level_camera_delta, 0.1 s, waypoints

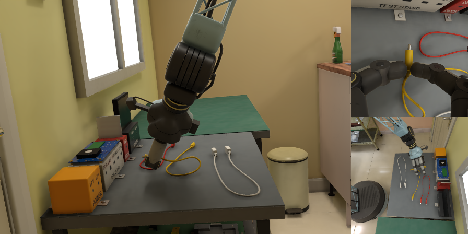R -77 267 879, -36 78 52, 27 -44 86, 4, tips 0 -16 159, 30 95 177, 0 11 161, -30 95 176. Camera 1126, -2 20 98, 100 10 0

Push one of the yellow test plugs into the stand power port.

R480504475502483496496t500515490i500501500m500476484r500500500
